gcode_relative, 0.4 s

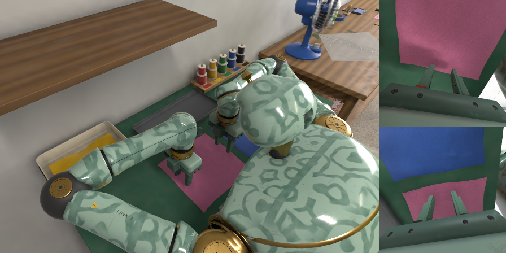R 410 -96 840, -1 0 -100, -100 -1 1, 40. L 412 93 838, 1 0 -100, -100 0 -1, 40. Base. Camera 72 381 1480, 53 -49 -69, -69 -73 0

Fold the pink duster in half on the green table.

T1 G91 G1 X-2.2 Y-0.4 Z-18.6
T2 G91 G1 X-1.4 Y-0.7 Z-17.8
